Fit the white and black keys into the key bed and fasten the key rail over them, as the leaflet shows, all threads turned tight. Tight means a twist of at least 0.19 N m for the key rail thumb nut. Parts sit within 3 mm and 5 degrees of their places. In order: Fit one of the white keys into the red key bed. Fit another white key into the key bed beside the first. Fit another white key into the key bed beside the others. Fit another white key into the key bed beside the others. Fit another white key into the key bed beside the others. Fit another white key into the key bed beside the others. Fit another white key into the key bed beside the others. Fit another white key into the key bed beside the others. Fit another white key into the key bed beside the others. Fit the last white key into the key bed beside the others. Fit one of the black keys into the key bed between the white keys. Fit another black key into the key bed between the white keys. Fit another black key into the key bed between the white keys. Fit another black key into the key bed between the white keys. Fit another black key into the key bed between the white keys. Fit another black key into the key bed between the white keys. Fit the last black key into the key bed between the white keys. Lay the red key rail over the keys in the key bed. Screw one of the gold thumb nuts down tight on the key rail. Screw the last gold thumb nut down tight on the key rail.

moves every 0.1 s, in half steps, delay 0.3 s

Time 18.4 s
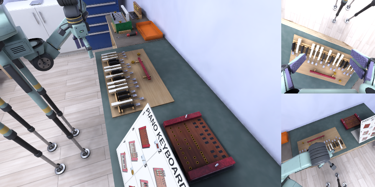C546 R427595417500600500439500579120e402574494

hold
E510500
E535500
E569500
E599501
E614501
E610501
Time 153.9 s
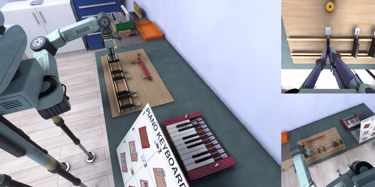C546 R445635469500600500528500404008e364595434

R568500407
R569500405
R569500405
R570500404
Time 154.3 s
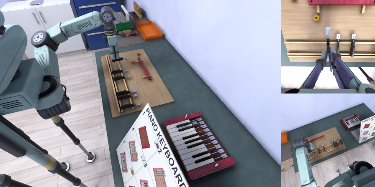C546 R456627455500600501528501404008e370589434

R567502405
R569502405
R567500407
R569500405e586498504
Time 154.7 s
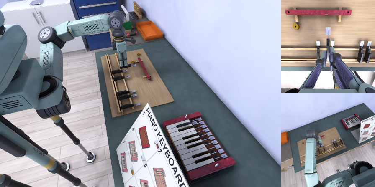C546 R470627435500600500528501404008e382584436

R570500404e596512505
R569502407e595504496
R567500407
R567498405e599498481
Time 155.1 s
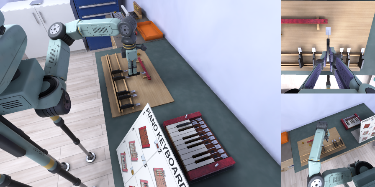C546 R484627415500600500528500404008e398581436

R569500405e606516481
R570502404e605510470
R570500404e598494458
R567498405
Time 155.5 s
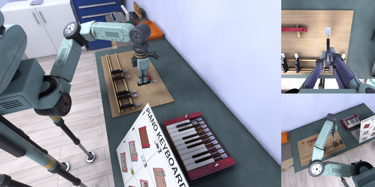C546 R498627396500600500528500404008e418581434

R569500405
R569502407
R569500407e589512436
R569498405e595528432
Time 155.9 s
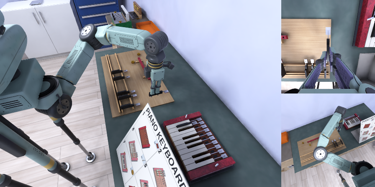C546 R512627376499600500528500404008e439581426

R569500405
R566500409
R562502414
R551512432
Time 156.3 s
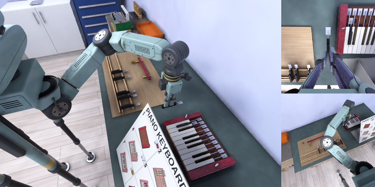C546 R527627356499600500528500404008e458583412

R536524454
R521526477
R509524490
R503518497
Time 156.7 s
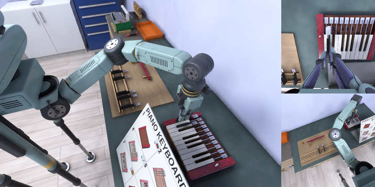C546 R539628338499600500528501404008e472584395

R502514501
R501508502
R499506502
hold
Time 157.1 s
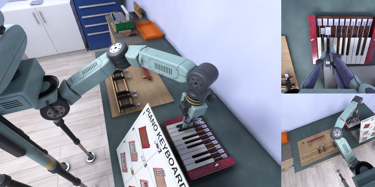C546 R542633335500600500528500404008e474587393

hold
hold
R500508500
R500518500
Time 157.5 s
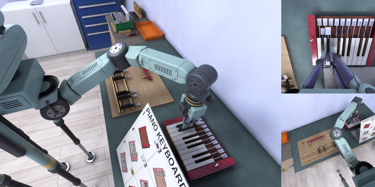C546 R542635335500600500528500404008e474587393

R500526500
R500524500
R500522500
R500516500
hold
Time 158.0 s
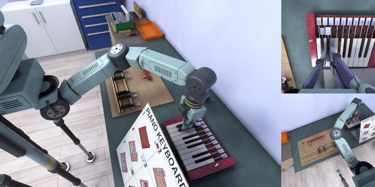C546 R542638335500600500528500404008e474589394

hold
hold
hold
R500500500500500500511
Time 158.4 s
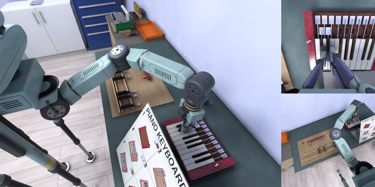C546 R542641335500600500528500404008e475590395

hold
hold
hold
R500498500
R499482502
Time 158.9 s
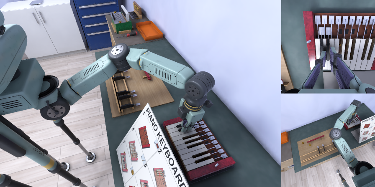C546 R542641335500600500528500404014e474590395

R494466507
R475460530
R455466556
R441480574
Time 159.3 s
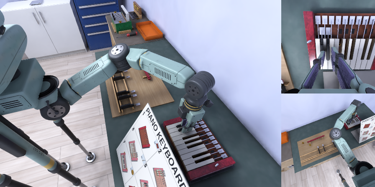C546 R542640335500600500528500404019e474590394

R432494582
R427500585
R427502587e425506578
R428500590
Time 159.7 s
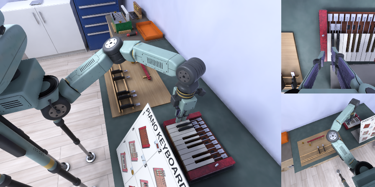C546 R534633345501600500528500404019e466585404

R428502590
R429500586
R427500587
R429500588
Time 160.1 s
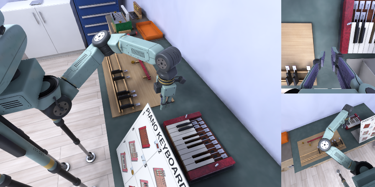C546 R519633363501600500528500404019e450586421

R429502588
R429502588
R429500586
R429500588e407526527
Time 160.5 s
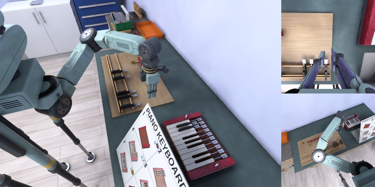C546 R504633381501600500528499404019e431587432

R429500588e405520518
R429500588e396496505
R430500584e397490497
R427500587
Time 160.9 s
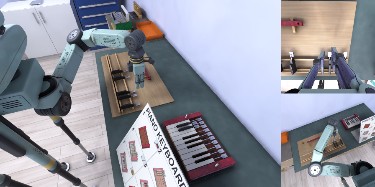C546 R490633399501600500528500404019e411592440

R429502586e410502488
R431500586e412488481
R429498588e418496480
R430500584
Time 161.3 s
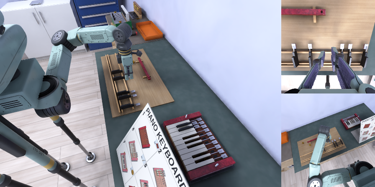C546 R475633417501600500528499404019e389593440

R435504579e437504480
R451510561e451484475
R467514541e468488482
R481520522
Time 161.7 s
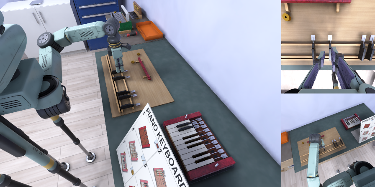C546 R460633434501600500528499404019e372593437

R493520510
R497518503
R499512502
R500506500
